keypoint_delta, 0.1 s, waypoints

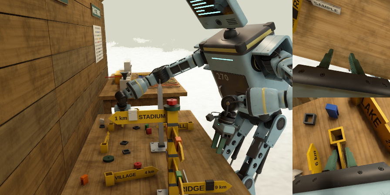R -184 589 1836, -1 87 49, 100 1 0, 24. L 287 498 1083, -29 96 -3, -12 -1 99, 47. Base. Camera 610, -1 23 97, 100 4 0

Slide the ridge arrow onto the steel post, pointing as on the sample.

R499499500527500499479500498 L500500500 B501500500
